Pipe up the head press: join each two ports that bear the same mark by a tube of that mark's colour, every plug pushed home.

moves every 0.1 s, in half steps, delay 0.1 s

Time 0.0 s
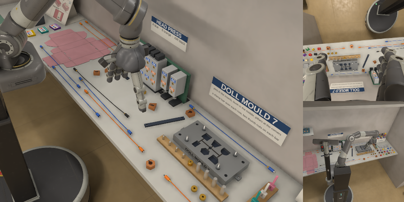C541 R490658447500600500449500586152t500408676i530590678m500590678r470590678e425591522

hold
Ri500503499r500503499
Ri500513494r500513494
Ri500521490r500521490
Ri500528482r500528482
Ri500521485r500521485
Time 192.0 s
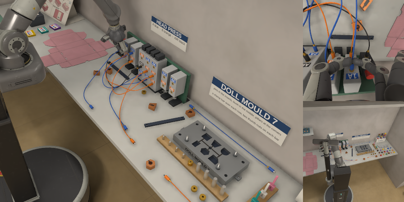C541 R466738639513597522437491577000t500486659i530624658m500507661r470626656e410598579

R517490512
R521490513
R522492516
R523492516
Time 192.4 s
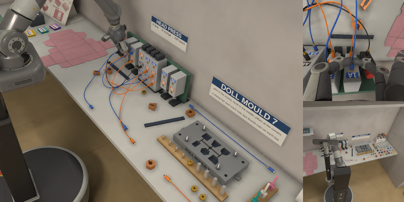C541 R467738639512597521437491578000t500485659i530624658m500508662r470626656e410598579

R525490517
R528488521
hold
R522492516
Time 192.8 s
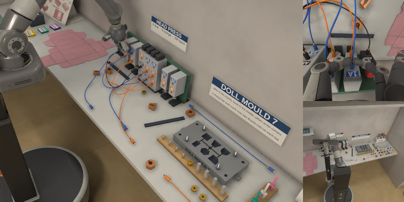C541 R468738640512597521438491578000t500485659i530624658m500507662r470626656e411599579

hold
hold
R510494507
R502496501
R499498497
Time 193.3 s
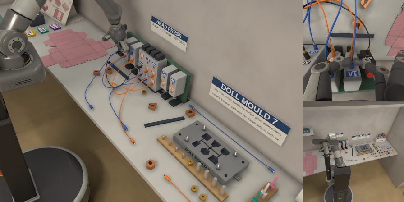C541 R468738640513597522437491577000t500485659i530624658m500507662r470626656e410598579

hold
hold
Rt500501498i500502498m500505498r500499501
Rt500491499m500515498
Rt500482499m500524497
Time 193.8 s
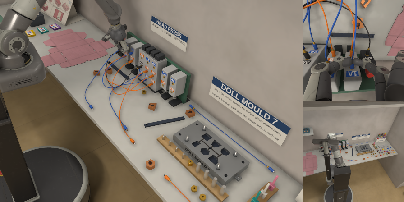C541 R468738639514597522437491577003t500485658i530624658m500511660r470625657e410598578

Rm500520499
R498500499t500490500i500502498m500509500
Rt500498499m500500501
hold
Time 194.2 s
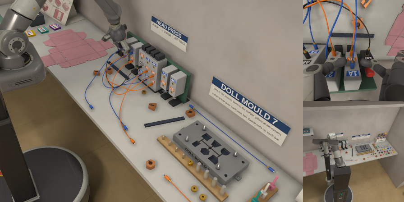C541 R468738639514596522437491577035t500470658i530624658m500528659r470625657e410597578

Rt500501500
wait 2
R498498499
R495490496
R491480490
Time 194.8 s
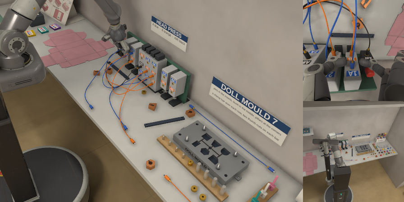C541 R467737639514596522437491577033t500471658i530623658m500527660r470625657e410597578

R478470480e473472486
R462464467
R443460450497500501500
R435454433
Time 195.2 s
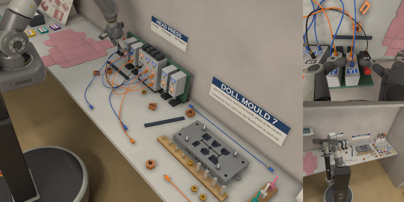C541 R461731634514596522437491577033t500471658i530623658m500527660r470625657e402588572

R437450423497500503500
R441450419493500506500
R446450416491500507500
R451448416491500507500
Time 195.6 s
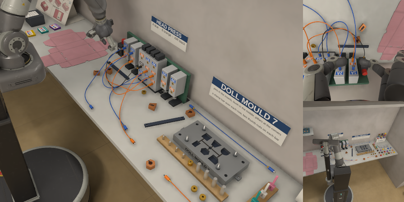C541 R447720617512597519437492577032t500471658i530623658m500527660r470625657e390576558

R452448414491500507500
R452448414489500506500
R455450418490500504500
R458454426491502505500
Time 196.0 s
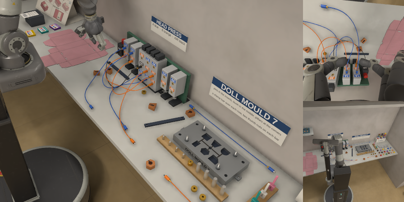C541 R437708598509599514437495577032t500471658i530623658m500527660r470625657e376569541

R469464441493502506500
R479476458494500504500
R490488478
R497494492497500503500
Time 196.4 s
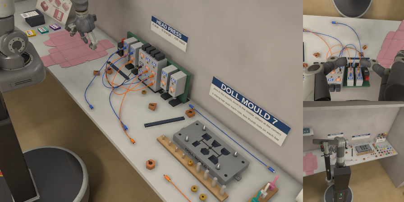C541 R430701586507599510437496578032t500471658i530623658m500527660r470625657e368567532

hold
hold
hold
hold
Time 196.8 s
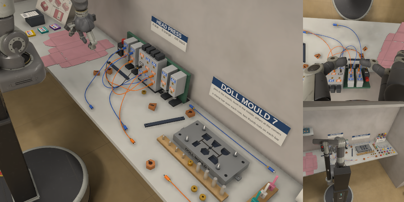C541 R430701586505599509437496578032t500471658i530623658m500527660r470625657e368567533

B500500498
B500500493
B499500486
B498500479
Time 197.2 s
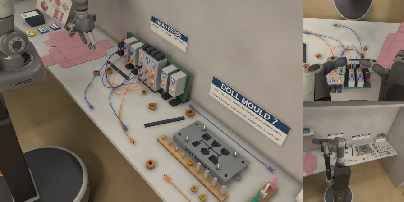C541 R431701584506599509439496579032t500471658i530623658m500527660r470625657e368567532

B498500471
B497500464
B497500458
R501500498 B496500452
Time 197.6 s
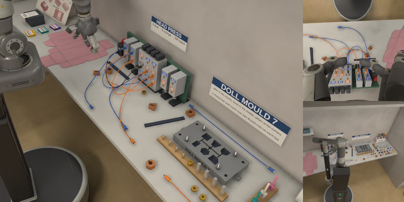C541 R436701575507599508448496585032t500471658i530623658m500527660r470625657e368567530

B496500446
R500500498 B496500441
B496500436
B495500431
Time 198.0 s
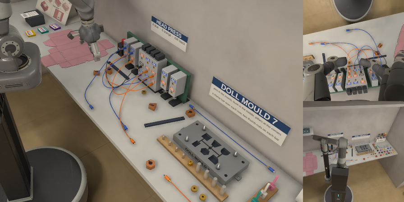C541 R443701557508599507463496593032t500471658i530623658m500527660r470625657e368567525

B494500427
B494500425
B494500422
B494500419
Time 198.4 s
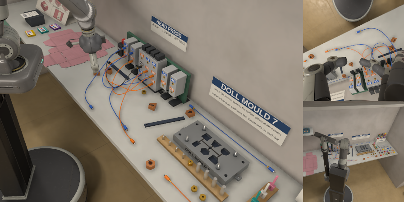C541 R447701533509599505486496599032t500471658i530623658m500527660r470625657e367567519

B494500417
B494500416
B494500417
B493500417
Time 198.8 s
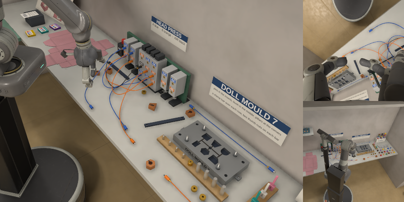C541 R445701507510599503511496599032t500471658i530623658m500527660r470625657e364567514

B493500418
B494500420
B495500422
B494500425
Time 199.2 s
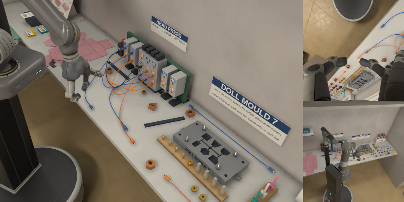C541 R436701483511599500535496594032t500471658i530623658m500527660r470625657e359567509

B494500429
B495500434
B495500438
B496500444
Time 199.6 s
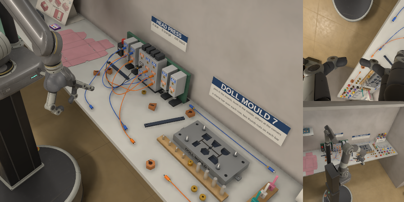C541 R425701465510599498553496585032t500471658i530623658m500527660r470625657e355567506

B496500450
B496500456
B497500462
B498500469
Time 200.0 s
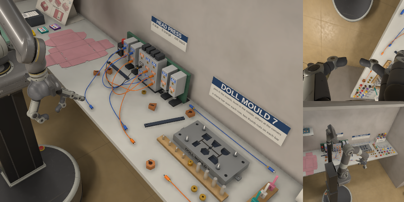C541 R415701454510599496565496576032t500471658i530623658m500527660r470625657e351567505

R502500501 B498500477
B498500484
B499500490
B501500497
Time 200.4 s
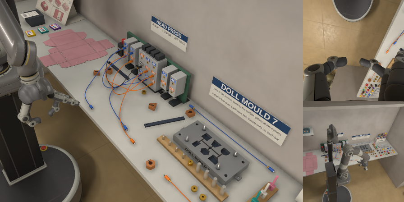C541 R411701450510599496569496573032t500471658i530623658m500527660r470625657e350567504

B505500500
B512500501
B520500501
B527500502
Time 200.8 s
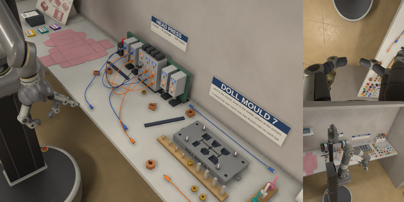C541 R414701446510599496569496572032t500471658i530623658m500527660r470625657e353567500

B534500502
B540500502
B546500502
B551500501
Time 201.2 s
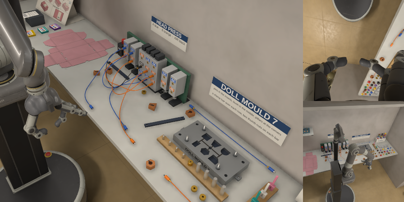C541 R425701433510599496569496572032t500471658i530623658m500527660r470625657e364567487

B557500500
B561500500
B564500500
B566500499
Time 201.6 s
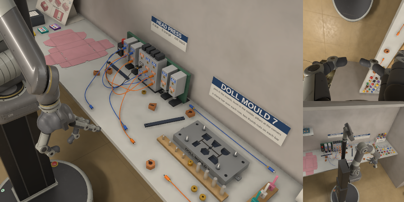C541 R441701412510599496569496572032t500471658i530623658m500527660r470625657e380567466

B569500499
B571500499
B572500499
B571500499
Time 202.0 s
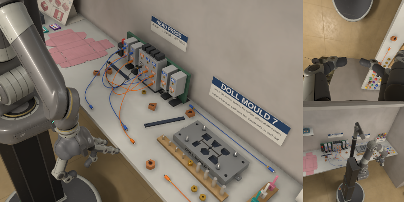C541 R460701388510599496569496572032t500471658i530623658m500527660r470625657e399567442

B570500500
B568500500
B566500499
B563500499
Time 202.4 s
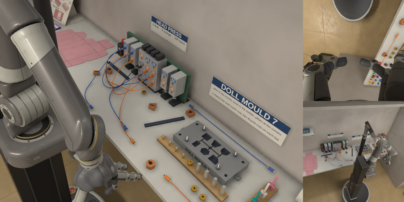C541 R479701364510599496569496572032t500471658i530623658m500527660r470625657e418567418

B559500500
B555500500
B550500499
B544500499
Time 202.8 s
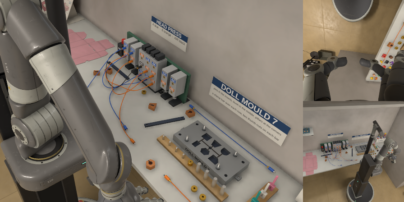C541 R494701344510599496569496572032t500471658i530623658m500527660r470625657e433567399

B537500500
B531500500
B525500500
B518500500
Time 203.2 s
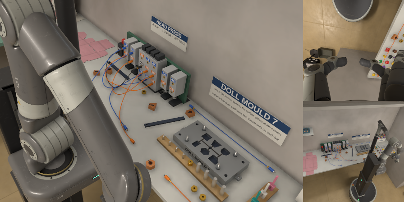C541 R503701333510599496569496572032t500471658i530623658m500527660r470625657e442567388

B510500500
hold
B501500504
B502500512
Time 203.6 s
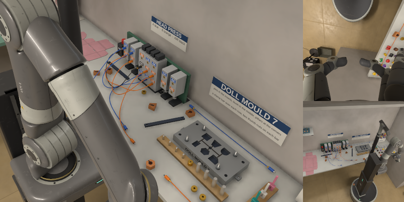C541 R505701332510599496569496572032t500471658i530623658m500527660r470625657e444567386

B503500521
B504500529
R501500503 B505500537
B506501544
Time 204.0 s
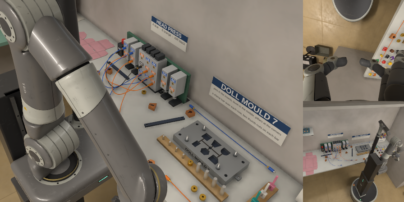C541 R512701337510599497562496578032t500471658i530623658m500527660r470625657e446567386

B508501550
B509501556
B509501562
R501500501 B509501568
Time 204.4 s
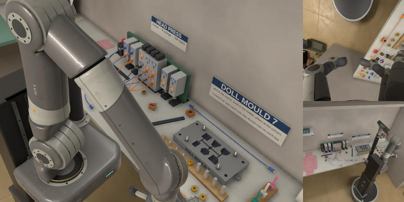C541 R525701350510599498548496588032t500471658i530623658m500527660r470625657e452567386

B510501572
B511501575
B512501577
B512501580
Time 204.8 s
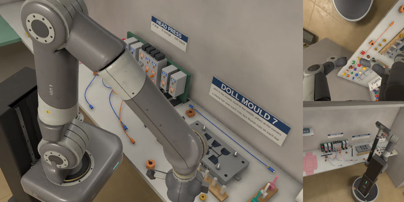C541 R538701370510599501527496596032t500471658i530623658m500527660r470625657e459567389

B512501581
B512501581
B512501581
B511501581
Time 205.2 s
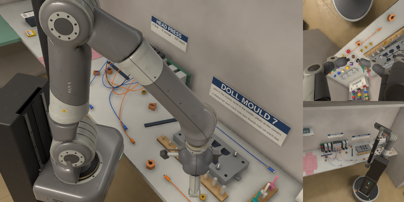C541 R547701394510599503502496600032t500471658i530623658m500527660r470625657e465567393

B511501578
B511501575
B510501572
B510501568
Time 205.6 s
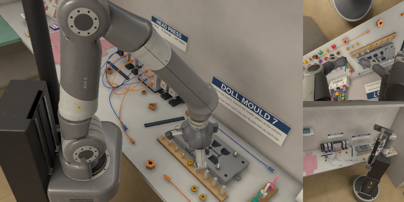C541 R549701419509599506479496598032t500471658i530623658m500527660r470625657e470567398

B509501562
B508501556
B507501551
B507501544
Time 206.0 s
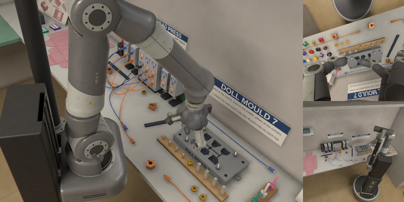C541 R547701437508599507462496592032t500471658i530623658m500527660r470625657e473567403

R500500498 B505501537
B504501529
B503501522
B502501514
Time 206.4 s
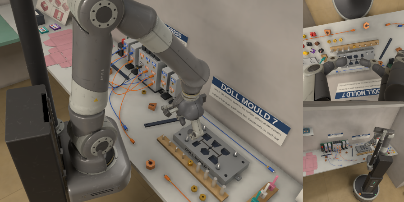C541 R544701446507599508453496588032t500471658i530623658m500527660r470625657e474567406

R500500498
hold
hold
hold
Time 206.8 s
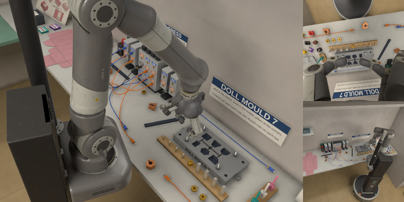C541 R544701447507599508453496588032t500471658i530623658m500527660r470625657e474567406

hold
B500500500 E507501
E528505
E560510
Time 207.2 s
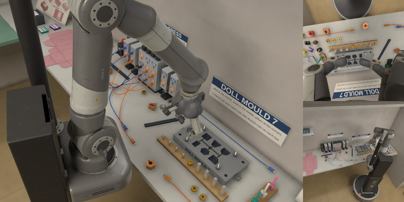C541 R544701447507599508453496588032t500471658i530623658m500527660r470625657e474567406

E592515
E614518
E618519
E604517
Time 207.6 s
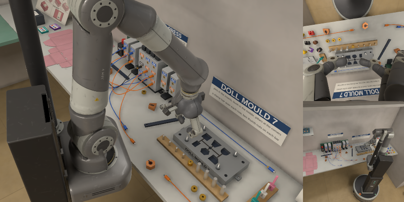C541 R544701447507599508453496588032t500471658i530623658m500527660r470625657e474567406

E574512
hold
hold
hold
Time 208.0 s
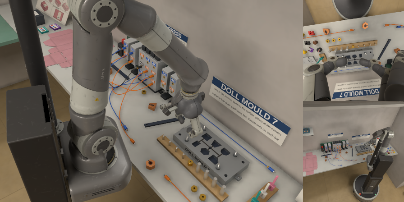C541 R544701447507599508453496588032t500471658i530623658m500527660r470625657e474567406

hold
hold
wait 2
R498518497502484499500t500504500i500501499m500495500
R493540493502468499500
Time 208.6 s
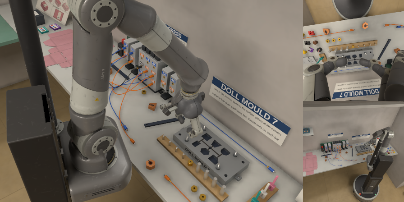C541 R544703447507599509448496586031t500471658i530623658m500526660r470625657e475567406

R491554491502456499500t500504500
R490562490503448498500t500504500i500502498m500497500
R490568490506444498500
R489568488504442499500t500498500m500499500
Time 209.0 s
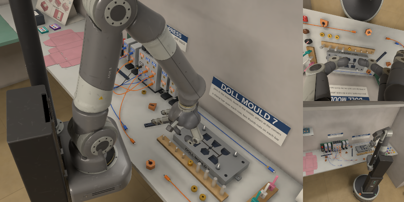C541 R541716445503599513420495560022t500476658i530622659m500521660r470625657e484569412

R492562489504446499500t500503498i500501499m500493497r500498502
R491554491504454499500t500502500i500503497m500499501r500499500
R491546491504460499500t500504498i500501499m500494497r500499501e558518495
R494536495503468500500t500501501i500505496m500503502r500502498e554516479
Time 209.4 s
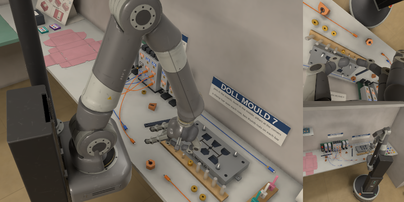C541 R540729443498599516404494528017t500477657i530621660m500518659r470622660e498573414

R497528495503476500500e548514471
R497524495502480499500t500500501i500504496r500503497e541514471
R495524496502480499500i500501499e540516474
R496526498503478500500r500503497e540518476
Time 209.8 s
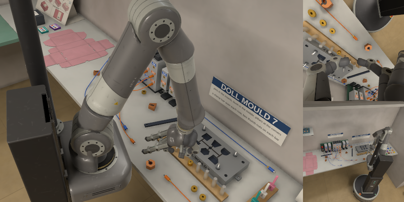C541 R538735442495598517401494510019t500478658i530625657m500520660r470622659e508576408

R495538493501468502500e558530468
R491556491502454503500e582546461
R491566491504446502500e589558463
R491568491504444502500e582562471
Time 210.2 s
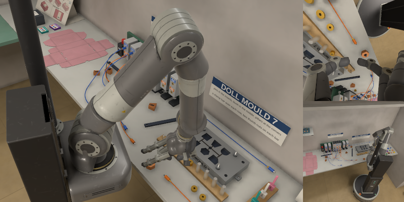C541 R537746441488598516403492478019t500478658i530625657m500520660r470622659e524586401

R490560493504450502500e569558480
R493548493503460500500e552548487
R497530495500474500500e531530495
R499512498e510512500
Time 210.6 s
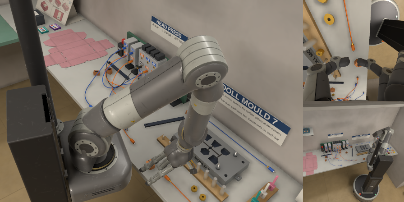C541 R535757439482597514415492449019t500478658i530625657m500520660r470622659e536597397

Re500500503
hold
hold
R501522494
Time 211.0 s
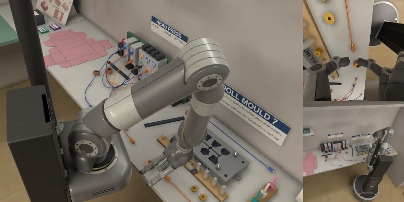C541 R535757439482598513415492448019t500478658i530625657m500520660r470622659e536597397

R501554487e542546504
R503570488e551560503
R505566489e545558507
R501552494500500500500
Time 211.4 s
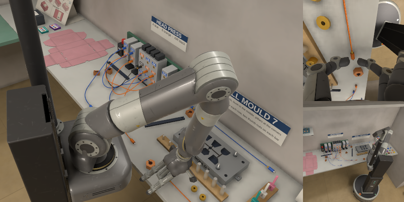C541 R536770437482597514415491448019t500478658i530625657m500520660r470622659e546608398

R500538497
R502524499
R502514499e507514503
R500506500e505508497
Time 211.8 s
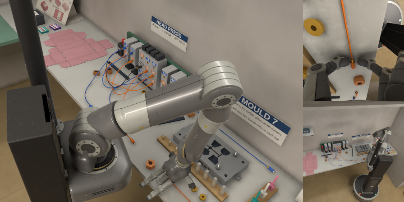C541 R536776437482597514415492448018t500479657i530625657m500520660r470622659e549614400

Rt500499501e503504500
hold
Rt500498502
Rt500499502m500498500r500502498
